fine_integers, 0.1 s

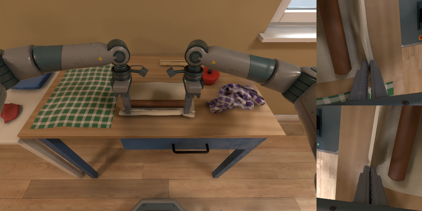R 532 -127 888, -17 0 -99, 99 0 -17, 2. L 535 134 888, -17 0 -99, -99 0 17, 7. Base. Head 0 50. Camera 133 0 1409, 63 0 -77, 0 -100 0
53176,-12658,88808,-21296,-21294,1811,222,53526,13438,88761,21334,-21318,-1889,677,0,0,0,-2,8799

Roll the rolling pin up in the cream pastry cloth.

54600,-12654,89987,-20759,-20754,2786,555,54850,13444,89939,20791,-20779,-2863,530,-3,-2,2,-17,8817
